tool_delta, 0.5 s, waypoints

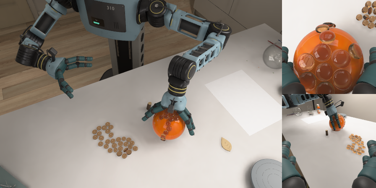R -219 593 544, 93 25 -27, -28 0 -96, 112, tips 19 -83 120, 19 83 121, -19 83 121, -19 -83 121. L 100 675 388, -14 91 -40, -94 0 33, 112, tips 19 87 119, 19 -86 119, -19 -86 119, -19 86 119. Camera 719, 0 79 62, 100 0 0

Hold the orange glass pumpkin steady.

R500500500t500500499i500500500m500500500r500500500 L500501502t500482511i500499499m500518511r500482511
